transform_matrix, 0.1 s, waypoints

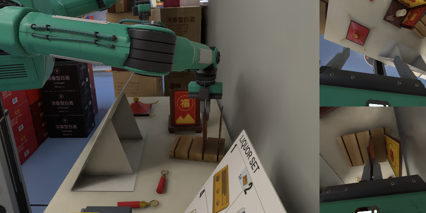R 649 -167 143, 0 -1 -100, 89 -45 0, 3. L 508 215 398, 0 0 -100, 0 -100 0, 110. Base. Camera 321 -1038 528, 18 92 -35, 98 -20 -4
right matrix: 0.452 0.892 0.002 0.649 0.892 -0.452 -0.006 -0.167 -0.005 0.004 -1.000 0.143; gripper: 0.003
left matrix: 1.000 -0.001 -0.002 0.508 -0.001 -1.000 -0.002 0.215 -0.002 0.002 -1.000 0.398; gripper: 0.110
base: 0.000 0.000 0.000

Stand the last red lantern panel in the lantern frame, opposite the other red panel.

right matrix: 0.442 0.897 0.007 0.649 0.897 -0.442 -0.002 -0.167 0.002 0.007 -1.000 0.163; gripper: 0.000
left matrix: 1.000 -0.001 -0.001 0.508 -0.001 -1.000 -0.002 0.215 -0.001 0.002 -1.000 0.398
base: 0.001 0.000 0.000
